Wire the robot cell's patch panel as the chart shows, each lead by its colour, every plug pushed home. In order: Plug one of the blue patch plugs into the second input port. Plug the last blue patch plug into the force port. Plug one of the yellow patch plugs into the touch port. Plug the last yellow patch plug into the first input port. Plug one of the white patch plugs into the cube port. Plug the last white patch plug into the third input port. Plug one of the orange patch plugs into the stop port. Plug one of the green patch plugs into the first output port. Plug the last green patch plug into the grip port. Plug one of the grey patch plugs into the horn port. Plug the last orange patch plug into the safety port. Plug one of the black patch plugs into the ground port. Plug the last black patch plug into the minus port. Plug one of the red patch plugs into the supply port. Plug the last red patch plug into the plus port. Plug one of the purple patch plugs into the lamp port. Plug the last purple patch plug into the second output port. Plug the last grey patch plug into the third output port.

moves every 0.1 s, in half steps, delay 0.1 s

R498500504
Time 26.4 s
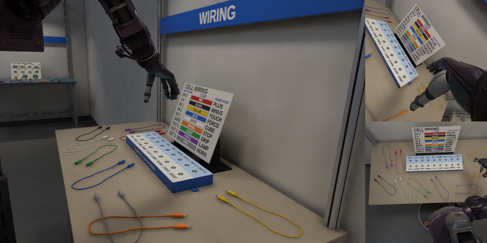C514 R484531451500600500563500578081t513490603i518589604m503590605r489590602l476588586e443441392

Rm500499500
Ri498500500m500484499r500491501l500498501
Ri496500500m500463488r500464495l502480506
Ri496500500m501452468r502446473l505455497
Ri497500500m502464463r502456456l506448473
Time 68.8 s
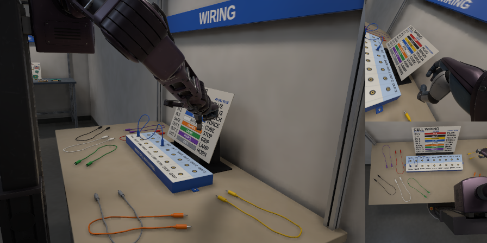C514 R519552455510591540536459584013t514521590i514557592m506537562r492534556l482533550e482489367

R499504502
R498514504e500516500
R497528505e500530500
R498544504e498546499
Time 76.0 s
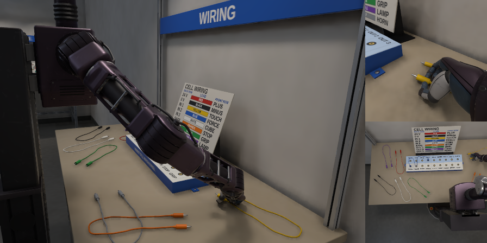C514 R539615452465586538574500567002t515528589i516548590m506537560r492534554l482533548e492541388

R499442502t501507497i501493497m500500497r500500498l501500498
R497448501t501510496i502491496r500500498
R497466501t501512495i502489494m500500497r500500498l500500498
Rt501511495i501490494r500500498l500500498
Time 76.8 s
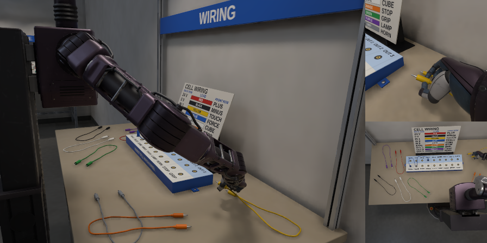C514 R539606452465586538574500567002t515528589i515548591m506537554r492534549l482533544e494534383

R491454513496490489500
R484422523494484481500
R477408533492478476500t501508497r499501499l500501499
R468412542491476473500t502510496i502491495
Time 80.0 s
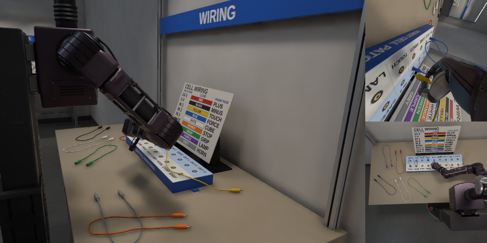C514 R475592535578547542453500588002t516528589i516548591m506538553r492536547l482535543e489556443

Rt500507498
Ri501493496
R498498499
hold
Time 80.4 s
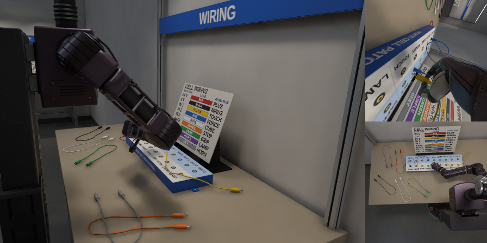C514 R475593535578547542453499588003t515528590i515548591m506538553r492536547l482535543e489556443

hold
hold
hold
hold
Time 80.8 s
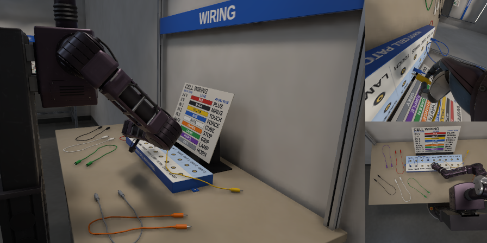C514 R475592535578547542453499588003t515528590i515548591m506538553r492536547l482535543e489556443

R502512501
R504522502
R504526502
R503522504
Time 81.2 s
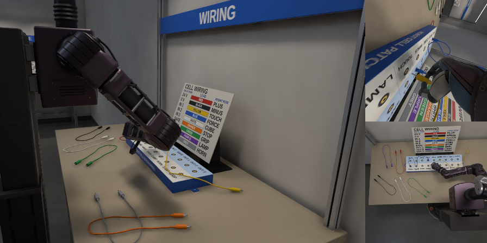C514 R475596535578547542453499588003t515528590i515548591m506538553r492536547l482535543e488557443

R501516503
R499512502
hold
R497506501
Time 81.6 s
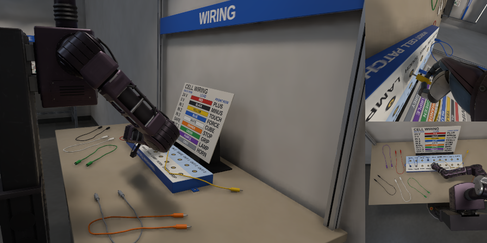C514 R476598535578547542453499588003t515528590i515548591m506538553r492536547l482535543e487558442

R499506502
R500506500
hold
R498502499498500499500
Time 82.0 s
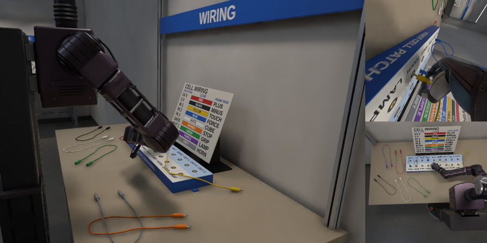C514 R476599535578547542453499588003t515528590i515548591m506538553r492536547l482535543e487558442

Rt501510495i502492496
Rt501512494i502490495
Rt501513493i502488493
R500502500t502514492i502486491
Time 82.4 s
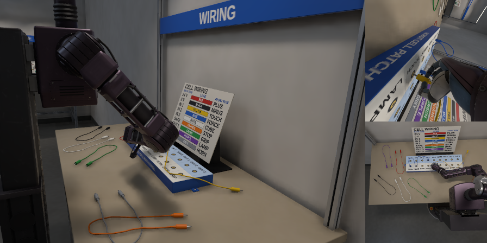C514 R475599536578547542453500588002t515529590i517548591m506538553r492536547l482535543e487558443

Rt502516491i502485490
Rt502516490i503484489
hold
R497502501t502516491
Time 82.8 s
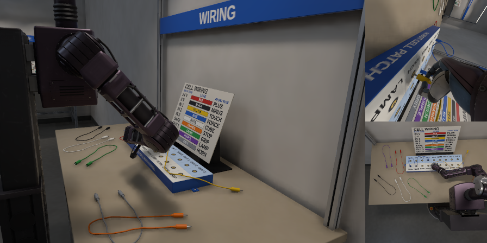C514 R476599535578547542453500588001t515529589i515548591m506538553r492536547l482535543e487558443

R494506499
R492510498
R495514497
R496514500
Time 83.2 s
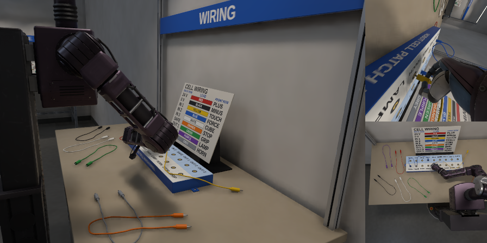C514 R475600535578547542453500588001t515529589i515548591m506538553r492536547l482535543e486559442

R498516499
R500520500
R500524500
R500520500
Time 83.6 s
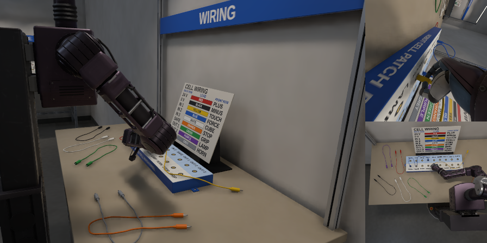C514 R475602535578546542453500588001t514529589i515548591m506538553r492536547l482535543e485560442

hold
hold
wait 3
R498506499e504496502
R498498499
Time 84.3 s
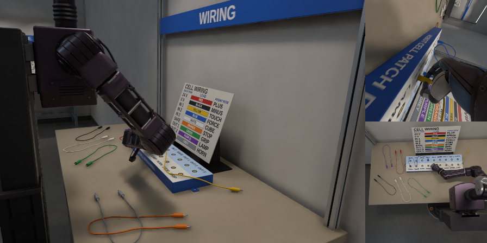C514 R475602535578547542453499588001t513529589i515548591m506538553r492536547l482535543e485560442

R498494499
Rt504512494i503488493
Rt501504498i501495498
R496498498t499499500i500501500
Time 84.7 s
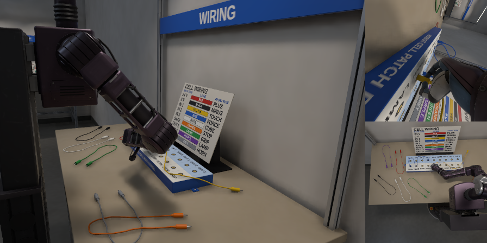C514 R475602535578547542453500588002t515529589i515548591m506538553r492536547l482535543e486559443

R484490492t498497500i499503500
R471476486t498495501i499505500
R462454481t499493501i499508499m500499504r500499504l500499503
R462438481t500496501i499506500m500500505r500499503
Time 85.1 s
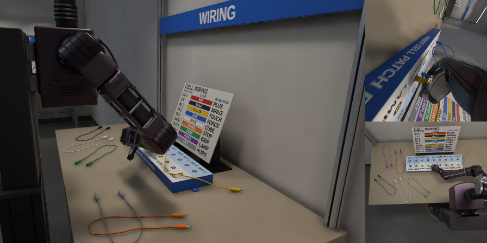C514 R471599533578547542453500588008t513525590i515552591m506538553r492536547l482535543e485559441

R464426482t501498500m500500505r500498506l500498505
R470426485m500500505r500500503l500499503e497504496
R479448492t501500500m500500504r500501503l500500503e494508495
Rm500499504r500500502l501500501e493506496
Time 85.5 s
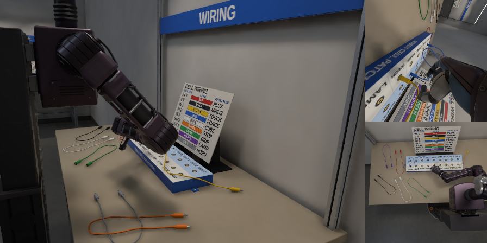C514 R465586530578547542453500588013t514522590i514557591m506537559r492535552l482533548e486559441

Rl501500501
Rl500500501
Rr500499501l500500501
Rl500500501
hold
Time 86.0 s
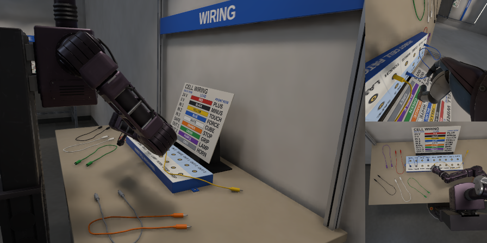C514 R465584530578547542453500588013t514522591i514557591m506536562r492534555l482533550e485559441

Rr500500501
hold
B499503504
B498512517
R497500501 B495525534
B492538551
B489547563
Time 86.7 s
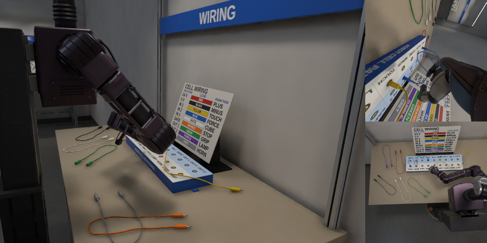C514 R456584538575547547447500585013t514522591i514557591m506536562r492534556l482533550e480559455

B488552570
B488551569
B489546563
B491539553
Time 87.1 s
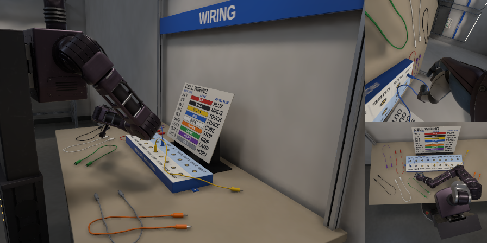C514 R423584563565547560432500573013t514522591i514557591m506536562r492534556l482533550e464559484

B494527538
B497514519
hold
hold
